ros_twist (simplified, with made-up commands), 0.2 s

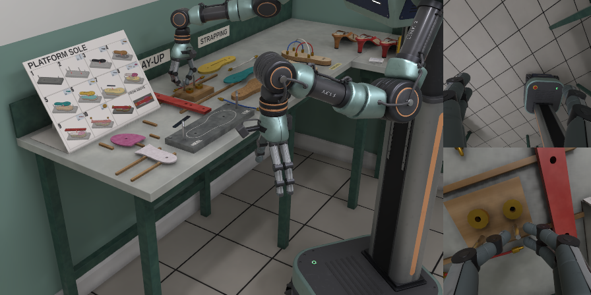R 504 -574 856, 6 11 -99, 93 35 9, 17, tips 0 -18 145, 12 16 147, -12 16 147. L 528 333 972, 0 0 -100, 0 -100 0, 126, tips 0 75 145, 12 -74 147, -12 -74 147. Base. Camera 942 1284 1584, -26 -84 -47, -95 31 -2

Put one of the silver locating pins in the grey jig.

right_twist: {linear: {x: -0.001, y: 0.000, z: -0.005}, angular: {x: 0.00, y: 0.00, z: 0.00}}
right_gripper: {position: 0.017}
right_thumb: {thumb_x: 0.000, thumb_y: 0.000, thumb_z: 0.000}
right_index: {index_x: 0.000, index_y: 0.000, index_z: 0.000}
right_middle: {middle_x: 0.000, middle_y: 0.000, middle_z: 0.000}
left_twist: {linear: {x: 0.000, y: 0.000, z: 0.000}, angular: {x: 0.00, y: 0.00, z: 0.00}}
left_gripper: {position: 0.126}
left_thumb: {thumb_x: 0.000, thumb_y: 0.000, thumb_z: 0.000}
left_index: {index_x: 0.000, index_y: 0.000, index_z: 0.000}
left_middle: {middle_x: 0.000, middle_y: 0.000, middle_z: 0.000}
cmd_vel: {linear: {x: 0.000, y: 0.000}, angular: {z: 0.00}}
